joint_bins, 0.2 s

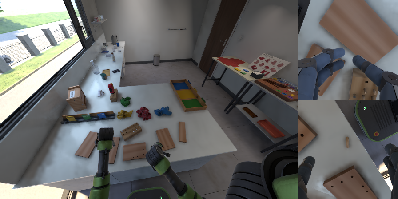R joints -38 -17 124 144 88 60, 353 -87 911, 0 -1 -100, -90 44 0, 118, tips 0 -67 148, 12 68 149, -12 68 149. L joints -2 -4 119 -19 -83 -153, 462 243 946, -7 0 -100, 87 48 -6, 13, tips 0 16 146, 12 -14 147, -12 -14 147. Torso joints 699. Base. Head -6 43. Camera 114 -8 1710, 72 -7 -69, -10 -99 0

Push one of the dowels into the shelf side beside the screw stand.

128 128 128 128 128 128 255 128 128 128 128 128 128 128 128 128 128 128 128 128 128 128 26 128 128 128 128 128 128 128 128 128 128 128 128 128 128 128
